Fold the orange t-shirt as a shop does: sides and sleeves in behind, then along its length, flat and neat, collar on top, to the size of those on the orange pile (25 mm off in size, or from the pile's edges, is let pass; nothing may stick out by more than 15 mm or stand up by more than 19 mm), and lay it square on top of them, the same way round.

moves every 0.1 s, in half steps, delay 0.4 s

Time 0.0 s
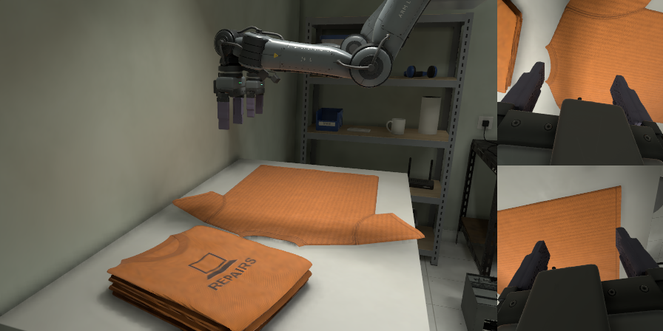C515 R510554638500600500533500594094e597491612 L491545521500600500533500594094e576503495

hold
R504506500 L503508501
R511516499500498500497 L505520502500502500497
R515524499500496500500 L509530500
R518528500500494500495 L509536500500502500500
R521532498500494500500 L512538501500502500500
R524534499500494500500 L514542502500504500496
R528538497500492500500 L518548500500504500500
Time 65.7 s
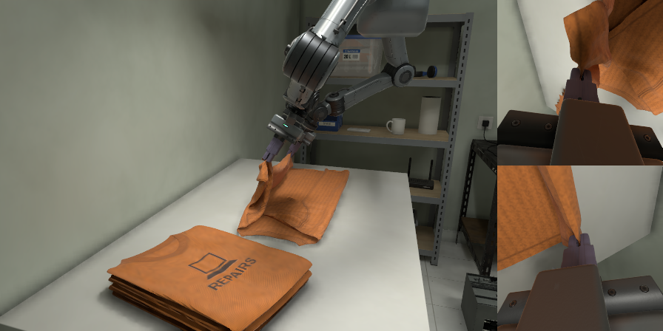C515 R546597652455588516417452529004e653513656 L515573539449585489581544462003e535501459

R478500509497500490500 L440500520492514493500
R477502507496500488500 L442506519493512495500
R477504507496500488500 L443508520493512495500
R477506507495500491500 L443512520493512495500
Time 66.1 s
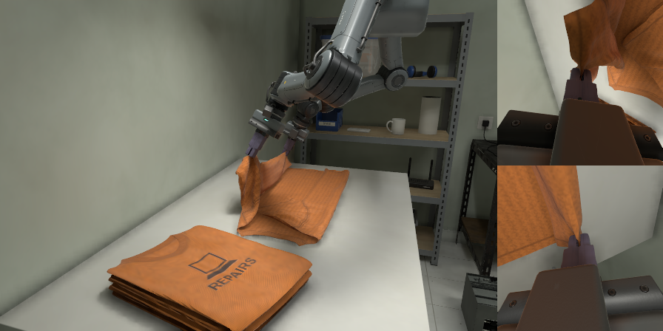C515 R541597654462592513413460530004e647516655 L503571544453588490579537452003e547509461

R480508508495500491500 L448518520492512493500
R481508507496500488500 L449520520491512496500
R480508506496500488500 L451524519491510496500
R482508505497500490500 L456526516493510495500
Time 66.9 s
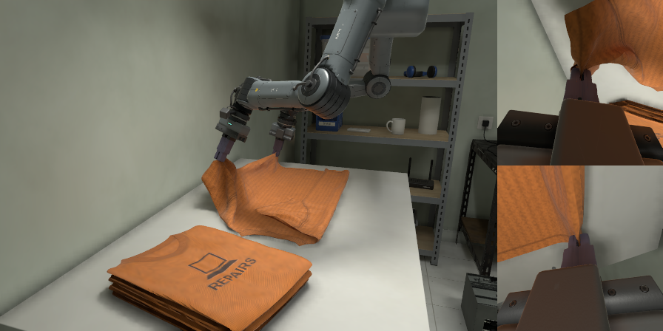C515 R532599657477597508408476532004e630523648 L479578552459590486572523434003e547519482

hold
hold
hold
hold
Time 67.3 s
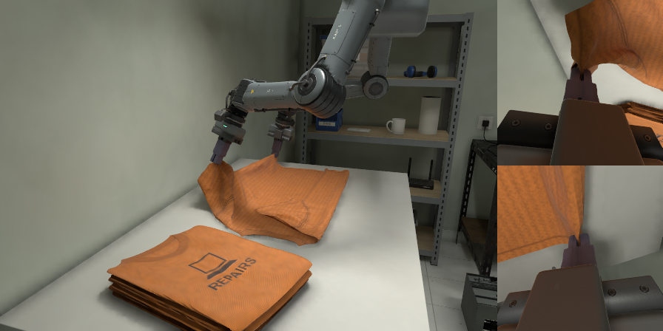C515 R531600657478597508408477532004e627523648 L477580552460591487571522433003e545519484

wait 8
R498502501499500498500 L495502503497502499500
L491506505497506499500
R496504502499500498500 L486508507497508499500
R498506501498500496500 L487514505495508498500
R496506502498500496500 L483516507495508498500
R494506501498500496500 L480518508495510498500
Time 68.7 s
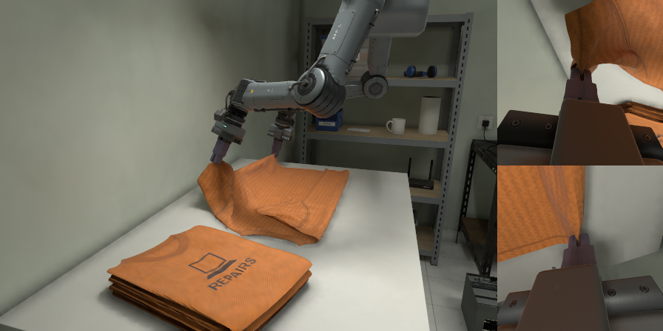C515 R531600658479597508408477532004e627524648 L477580553460591486571521433003e544519485

R496508500499500494500 L480520508494512497500e486496516
R496508502499500494500 L481524507494512497500
R495508503497500495500 L481528507495512498500
R494510501497500495500 L480530508493514499500
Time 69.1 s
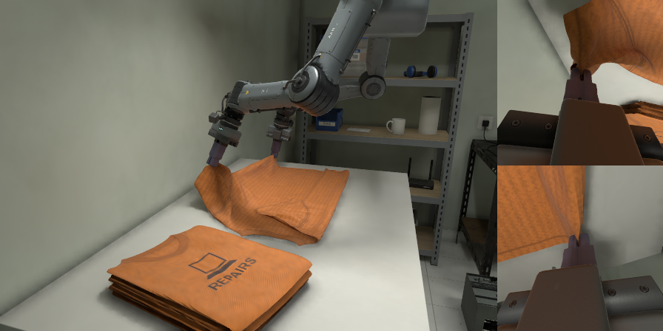C515 R530601658480598507408479532004e625524647 L473582554460591486567518428003e541518487

R494508501497500495500 L480532508492512497500
R495508503499500494500 L480534510494510497500
R496510505499500494500 L484538508494510497500
R495510503497500495500 L487538505492508497500
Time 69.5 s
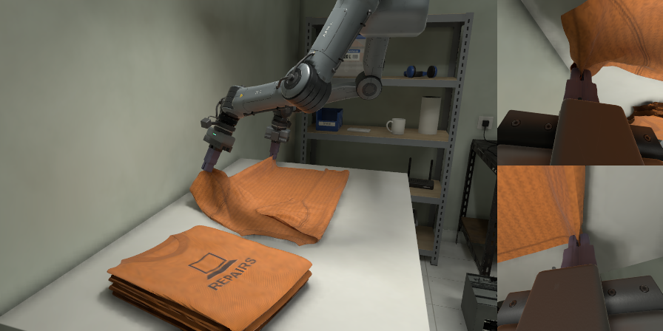C515 R529603658484599505407484533004e621524646 L469588556461591485560513421003e537516491

R496508502497500495500 L492536502492506497500
R496508500498500496500 L498536501494504497500
R496508500498500496500 L502534499494502497500
R496508502499500494500 L503532496494502497500
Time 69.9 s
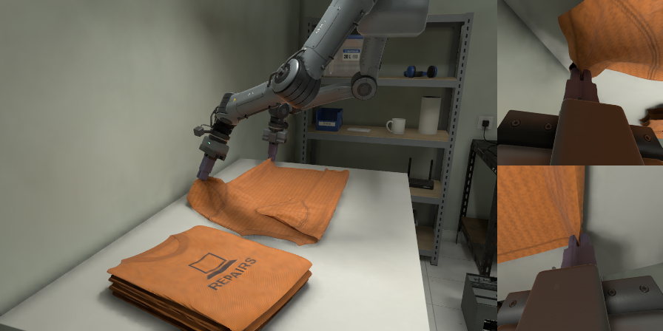C515 R528605659489599504406488533004e616524646 L465596557461591483554507416003e532514497

R495506503 L504526498
R496504502498500496500 L505524497
R500504500 L507520496
R498504501499500498500 L505516497
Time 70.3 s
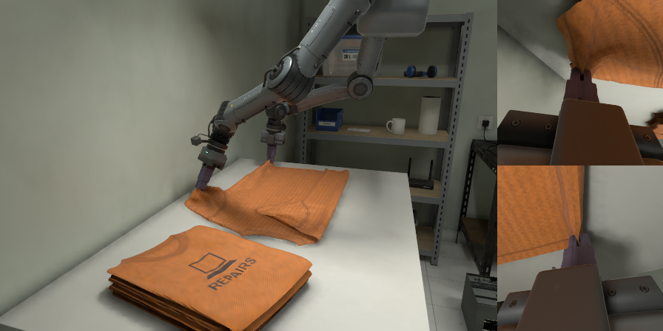C515 R527607659492600502406491533004e612524646 L464604558463591479551501414003e529513504

hold
hold
hold
hold
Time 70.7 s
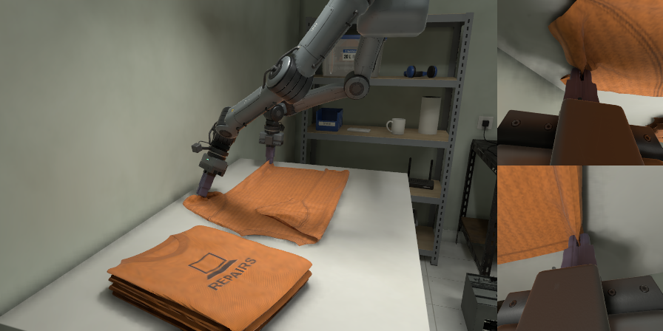C515 R526608659495600502406494533004e609524646 L465609557464591478551500414003e529513506

L500502500500498500510
L501502502500498500504
L499500503500500500508
L499498503
L498498501500500500509
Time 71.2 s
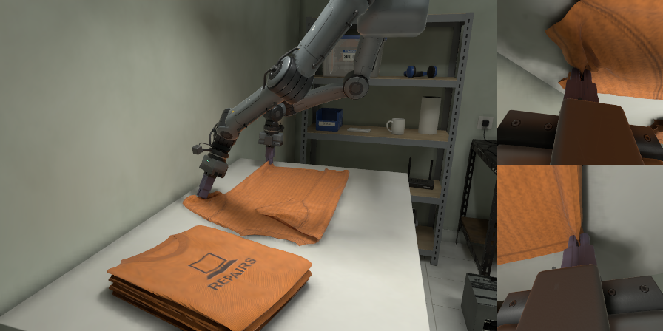C515 R526608659495600501406495533004e609524646 L465610557464591478551500414003e529513507

L499498503
L498498501500500500520
L498498501499498498500
L498492501501494497503
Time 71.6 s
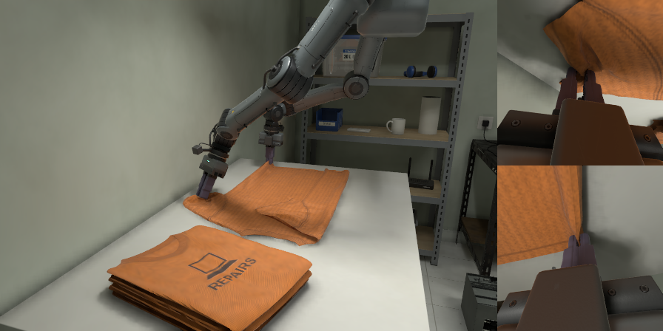C515 R526608659495600501406495533004e609524646 L465610557464591478551500414013e529513507

L498484501504490495500
L497480499503486494503
L497474499503484494500
L498474501506482495500
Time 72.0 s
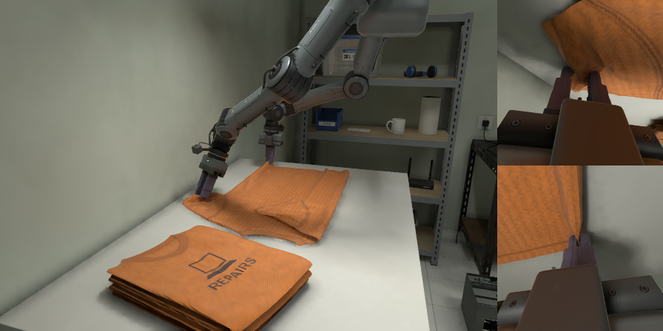C515 R526608659495600501406495533004e609524646 L465610557464591478552499415026e529513508

L499482498506480495500
L498488496509478495503
L499492498512474496500
L500496496512470496500
